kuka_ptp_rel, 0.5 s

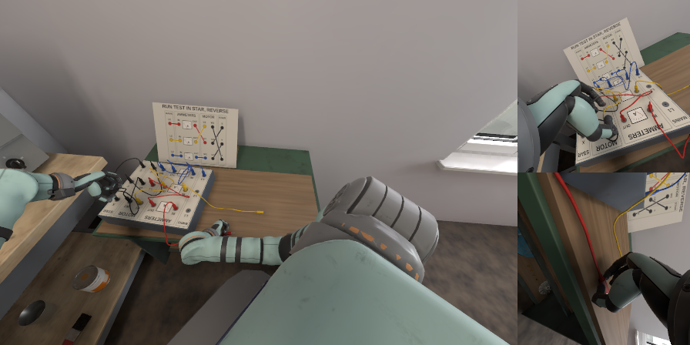R joints 12 8 -39 90 25 -145 123, 333 -193 11, -34 -39 -86, 74 -67 1, 2, tips 15 29 89, 15 50 90, 6 36 60. L joints 64 23 -40 61 98 -75 17, 583 3 239, -26 -27 -93, -72 69 0, 11, tips 14 -22 90, 14 -57 92, 6 -36 62. Torso joints 297. Base. Head -46 46. Camera 86 -59 698, 42 -50 -75, -72 -69 5

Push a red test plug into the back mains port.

R: PTP_REL {A1 0.02, A2 0.01, A3 -0.01, A4 -0.04, A5 0.01, A6 0.05, A7 -0.01}
R: GRIP(0.0)
R: SET_thumb({thumb_x 0.4, thumb_y 1.0, thumb_z 0.4})
R: SET_index({index_x 0.7, index_y -1.6, index_z 0.1})
R: SET_middle({middle_x 0.1, middle_y 0.1, middle_z -4.9})
L: PTP_REL {A1 0.01, A2 -0.04, A3 0.00, A4 -0.09, A5 0.00, A6 0.01, A7 -0.05}
L: GRIP(11.3)
